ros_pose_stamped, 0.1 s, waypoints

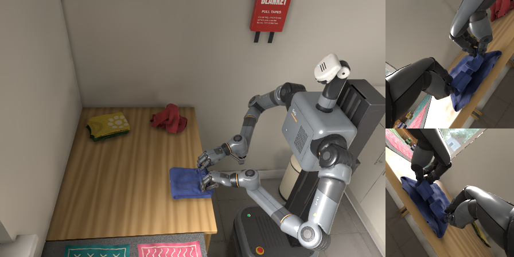R 512 -70 46, 57 0 -82, 76 37 53, 0, tips 16 36 124, 24 52 125, 6 52 125, -13 47 121. L 515 49 47, 57 -1 -82, -76 37 -53, 0, tips 16 -37 124, 24 -54 126, 6 -53 127, -13 -48 121. Base. Camera 774 913 1156, -15 -75 -65, -99 13 8
right_pose: {position: {x: 0.5121, y: -0.0696, z: 0.0456}, orientation: {x: 0.535, y: 0.791, z: 0.168, w: 0.245}}
right_gripper: {position: 0.0000}
right_thumb: {thumb_x: 0.0159, thumb_y: 0.0364, thumb_z: 0.1235}
right_index: {index_x: 0.0239, index_y: 0.0521, index_z: 0.1255}
right_middle: {middle_x: 0.0056, middle_y: 0.0523, middle_z: 0.1253}
right_ring: {ring_x: -0.0126, ring_y: 0.0473, ring_z: 0.1212}
left_pose: {position: {x: 0.5150, y: 0.0489, z: 0.0474}, orientation: {x: -0.534, y: 0.792, z: -0.169, w: 0.244}}
left_gripper: {position: 0.0000}
left_thumb: {thumb_x: 0.0163, thumb_y: -0.0372, thumb_z: 0.1236}
left_index: {index_x: 0.0240, index_y: -0.0537, index_z: 0.1258}
left_middle: {middle_x: 0.0056, middle_y: -0.0528, middle_z: 0.1266}
left_ring: {ring_x: -0.0126, ring_y: -0.0479, ring_z: 0.1209}
base: {forward: 0.0000, left: 0.0000, turn_left: 0.000}

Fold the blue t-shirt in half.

right_pose: {position: {x: 0.5038, y: -0.0714, z: 0.0341}, orientation: {x: 0.533, y: 0.784, z: 0.176, w: 0.264}}
right_thumb: {thumb_x: 0.0214, thumb_y: 0.0701, thumb_z: 0.1072}
right_index: {index_x: 0.0218, index_y: 0.0294, index_z: 0.1142}
right_middle: {middle_x: 0.0056, middle_y: 0.0411, middle_z: 0.1192}
right_ring: {ring_x: -0.0130, ring_y: 0.0471, ring_z: 0.1212}
left_pose: {position: {x: 0.5072, y: 0.0502, z: 0.0368}, orientation: {x: -0.532, y: 0.786, z: -0.179, w: 0.259}}
left_thumb: {thumb_x: 0.0213, thumb_y: -0.0714, thumb_z: 0.1066}
left_index: {index_x: 0.0221, index_y: -0.0318, index_z: 0.1153}
left_middle: {middle_x: 0.0056, middle_y: -0.0385, middle_z: 0.1187}
left_ring: {ring_x: -0.0122, ring_y: -0.0479, ring_z: 0.1209}
base: {forward: -0.0008, left: 0.0000, turn_left: 0.000}
